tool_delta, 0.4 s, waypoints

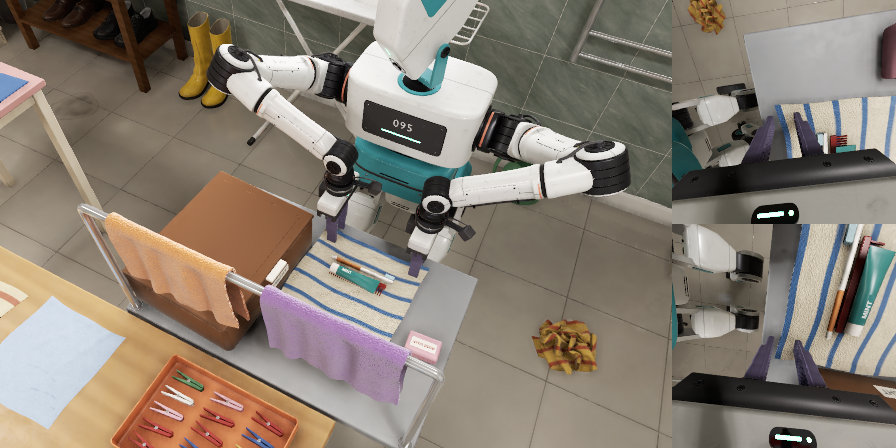R 40 1051 783, 0 100 0, -44 0 -90, 37. L 237 1048 683, 0 100 -1, -44 0 -90, 37. Base. Camera 1066, 3 79 61, 100 -4 0

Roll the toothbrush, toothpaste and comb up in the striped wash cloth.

R500500502500500500501 L500500502500500500500 B500500500
